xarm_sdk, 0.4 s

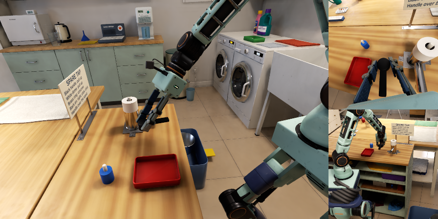R 510 -233 881, 62 13 -78, 19 -98 -1, 40. Base. Camera 563 259 1206, -21 -84 -50, -96 27 -4
arm.set_servo_cartesian([510.0, -233.2, 880.6, -179.4, -39.1, 10.7])
arm.set_gripper_position(244)
base.move(0.0, 0.0, 0.0)

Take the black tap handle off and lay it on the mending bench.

arm.set_servo_cartesian([509.1, -232.5, 819.1, -179.5, -39.1, 11.2])
arm.set_gripper_position(185)
base.move(0.0, 0.1, 0.0)
